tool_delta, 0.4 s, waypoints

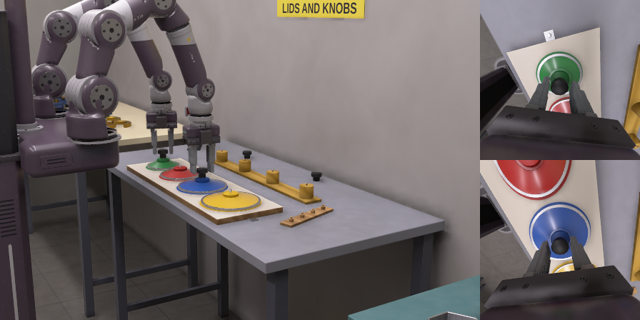R -109 441 1722, 0 100 0, 92 0 39, 40. L -247 442 1964, 0 100 0, 99 0 10, 40. Base. Camera 512, 0 24 97, 100 1 0

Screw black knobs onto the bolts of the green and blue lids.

R500501500500500399500 L500499500500500399500 B500500500
